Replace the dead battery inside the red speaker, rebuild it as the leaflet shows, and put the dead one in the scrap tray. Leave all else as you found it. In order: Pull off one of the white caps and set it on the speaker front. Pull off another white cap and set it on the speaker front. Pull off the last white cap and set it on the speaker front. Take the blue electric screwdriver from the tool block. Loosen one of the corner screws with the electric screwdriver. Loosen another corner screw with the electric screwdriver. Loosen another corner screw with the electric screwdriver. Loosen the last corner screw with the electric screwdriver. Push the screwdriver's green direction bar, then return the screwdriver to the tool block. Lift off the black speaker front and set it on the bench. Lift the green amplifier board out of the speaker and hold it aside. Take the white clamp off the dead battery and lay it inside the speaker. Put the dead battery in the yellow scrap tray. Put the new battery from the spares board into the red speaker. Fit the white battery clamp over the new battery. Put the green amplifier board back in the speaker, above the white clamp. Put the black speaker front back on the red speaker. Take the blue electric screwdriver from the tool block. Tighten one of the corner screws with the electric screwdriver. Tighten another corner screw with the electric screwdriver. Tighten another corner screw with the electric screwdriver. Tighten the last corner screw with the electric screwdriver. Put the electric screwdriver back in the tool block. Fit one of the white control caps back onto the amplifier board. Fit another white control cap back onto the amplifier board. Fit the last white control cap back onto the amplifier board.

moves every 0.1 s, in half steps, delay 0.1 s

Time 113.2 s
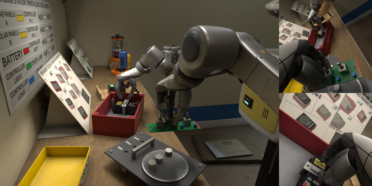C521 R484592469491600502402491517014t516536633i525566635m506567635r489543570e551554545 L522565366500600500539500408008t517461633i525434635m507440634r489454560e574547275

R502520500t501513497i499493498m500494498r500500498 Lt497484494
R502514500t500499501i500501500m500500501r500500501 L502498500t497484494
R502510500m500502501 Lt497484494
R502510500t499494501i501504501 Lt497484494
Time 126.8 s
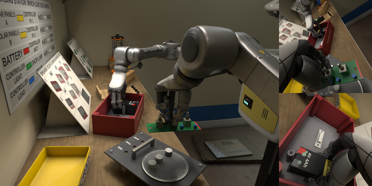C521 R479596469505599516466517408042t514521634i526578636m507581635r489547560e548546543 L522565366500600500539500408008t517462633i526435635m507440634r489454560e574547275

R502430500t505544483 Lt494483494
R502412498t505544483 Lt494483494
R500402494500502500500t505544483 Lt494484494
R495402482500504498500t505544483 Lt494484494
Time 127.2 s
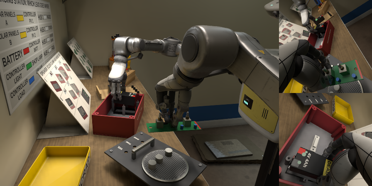C521 R479580469505599516465516408042t514522634i526578636m507581635r489547560e548539542 L522565366500600500539500408008t517462633i526435635m507440634r489454560e574547275

R487424459500510498500t505544483e469466460 Lt494483494
R474460430498520498500t505544483e458480447 Lt494483494
R467488410498526498500t505544483e451496438 Lt494483494
R466498402496528498500t505544483e448500430 Lt494484494
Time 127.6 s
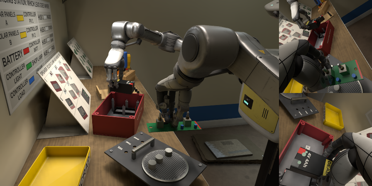C521 R474570458508599514456516412042t514522634i526578636m507581635r489547560e540534532 L522565366500600500539500408008t517462633i526435635m507440634r489454560e574547275

R466496402496528500500t505544483 Lt494484494
R468496404496528500500t505544483 Lt494483494
R468496404496526500500t505544483 Lt494483494m500500499
R466498404498526500500t505544483 Lt494484494
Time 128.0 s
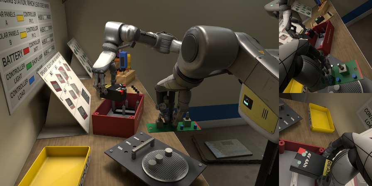C521 R467570438512599510439515422042t514522634i526578636m507581635r489547560e530534517 L521565366500600500539500408008t517462633i526435635m507440634r489454560e574547275

R464500407498528500500t505544483 Lt494484494
R466498406496528500500t505544483 Lt494483494
R466498406496528500500t505544483e474496406 Lt494483494
R466496406496528500500t505544483e478492397 Lt494483494
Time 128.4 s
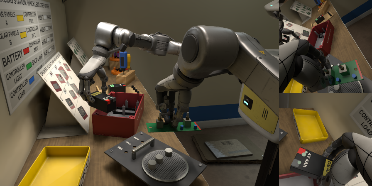C521 R459571417515599505425515436042t514522634i526578636m507581635r489547560e524533497 L521565366500600500539500408008t517462633i526435635m507440633r489454560e574547275

R466498406496528502500t505544483e484498397 Lt494483494
R466498404496526502500t505544483e489498387 Lt494483494
R466498406496526500500t505544483 Lt494483494
R468498406496528500500t505544483 Lt493483494
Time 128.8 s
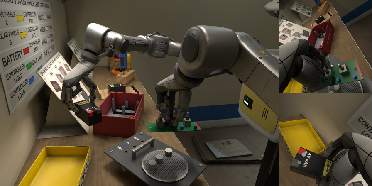C521 R450571393517599500413515454042t514522634i526578636m507581635r489547560e521531473 L521565366500600500539500408008t517462633i526435635m507440633r489454560e574547275

R469502410496528502500t505544483 Lt493483494
R469512414496528502500t505544483 Lt493483494
R474532430496524502500t505544483 Lt493483494
R487560457498514502500t505544483 Lt493483494
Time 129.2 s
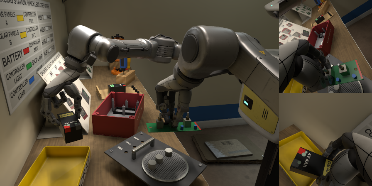C521 R444573376518598495406515470042t514522634i526578636m507581635r489547560e526533444 L522565366500600500539500408008t517462633i526435635m507440633r489454560e574547275

R495576484t505544484 Lt493483494
R500570500t505544484 Lt493483494
R504548504t505544483 Lt493483494
R506518504t505544483 Lt493483494
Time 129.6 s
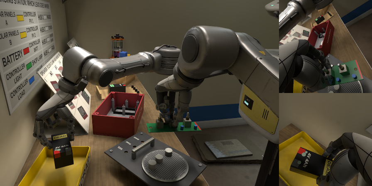C521 R442589372517598494405515473042t514522634i526578636m507581635r489547560e527542440 L521565366500600500539500408008t517462633i526435635m507440633r489454560e574547275

R506500504t505544483 Lt493483494
Rt505544483 Lt493483494
Rt505544483 Lt493483494
Rt505544483 Lt493483494
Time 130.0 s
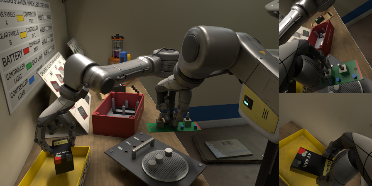C521 R442590372516598494405514473042t514522634i526578636m507581635r489547560e527542440 L521565366500600500539500408008t517462633i526435635m507440633r489454560e574547275

Rt505544483 Lt493483494
R509506509500500500500t505544483 Lt493483494
R513522513504500498500t505544483e500508504 Lt493483494m500500501
R511534513t505544483 Lt493483494
R507534507t505544483 Lt493483493
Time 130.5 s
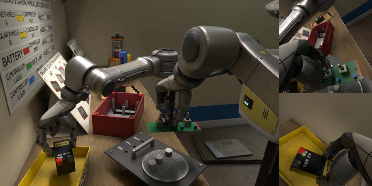C521 R443594373517598496405515474042t514522634i526578636m507581635r489547560e526544443 L521565366500600500539500408008t517462633i526435635m507440634r489454560e574547275

R504528506t505544483 Lt493483494
R506518504t505544483 Lt493483494
R506512504t505544483 Lt493483494
R506508504t505544483 Lt493483494
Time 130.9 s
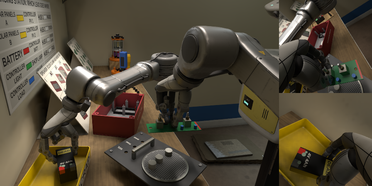C521 R443601374517598496405516474042t514522634i526578636m507581635r489547560e526548443 L521565366500600500539500408008t517462633i526435635m507440634r489454560e574547275

R506504504t505544484 Lt493483494
Rt505544483m498477492 Lt493483494
Rt505544483 Lt493483494
Rt505544483 Lt493483494
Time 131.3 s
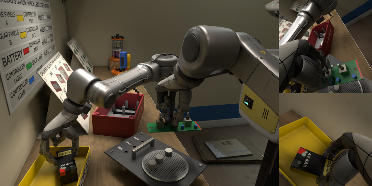C521 R443601374517598496405515473042t514522634i525578636m506581635r489547560e526548443 L522565366500600500539500408008t517462633i526435635m506440634r489454560e574547275

R504504504500500500500t503538488i498480494m500480494 Lt493483494
Rt501517497i500491498m500491498 Lt493483494
Rt500499500i500501500m500500501 Lt493483494
Rm500501500 Lt493483494
Ri500501500 Lt493483494
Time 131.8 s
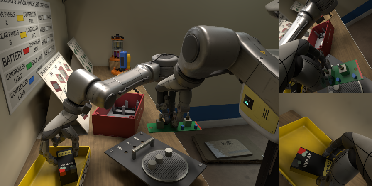C521 R443602374517598496405515473045t513519634i526579636m506582636r489547560e526548443 L522565366500600500539500408008t517462633i526435635m506440634r489454560e574547275

Rt500501500i500501500m500501500 Lt493483494
Rt500499500i500502500m500502500 Lt493483494
Rt499495500i500506500m500506500r500499502 Lt493483494
Rt499492500i500508500m500509500r500498506 Lt493483494
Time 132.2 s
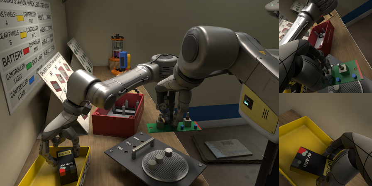C521 R443602374517598496405515474049t513518634i526581636m506584636r489547560e526548443 L522565366500600500539500408008t517462633i526435635m506440634r489454560e574547275

Rt499495500m500506500r500497507 Lt493483494
Rm500502500r500498507 Lt493483494
Rt500501500m500499500 Lt493483494
Rm500498500r500500503 Lt493483494
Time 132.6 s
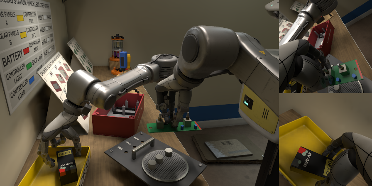C521 R443602374517598496405515474062t512512634i526588636m507591636r489544569e526548443 L522565366500600500539500408008t517462633i526435635m506440634r489454560e574547275

R504476504m500497500 Lt493483494
R504448504 Lt493483494
R506420504 Lt493483493m500500499
R506404506 Lt493483493
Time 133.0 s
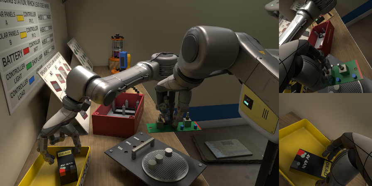C521 R443595374517598496405515474059t512513634i526588636m506589636r489544571e526543443 L521565366500600500539500408008t517462633i526435635m506440634r489454560e574547275

R508404523500496500500e499446512 Lt493483494
R510414545502490500500e492450545 Lt493483494
R512444575500482500500e479472592 Lt493483494
R516474597500474500500e475494616 Lt493483494
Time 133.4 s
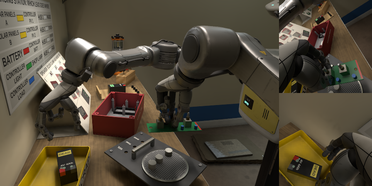C521 R444576379516599497406515469059t512513634i526589636m506588636r489544571e523533455 L522565366500600500539500408008t517462633i526435635m506440633r489454560e574547275

R517494609500472500500e482506624 Lt493483494
R517498609500472500500e491508613 Lt493483494
R517500609502472498500 Lt493483494
R517500609502470498500 Lt493483494
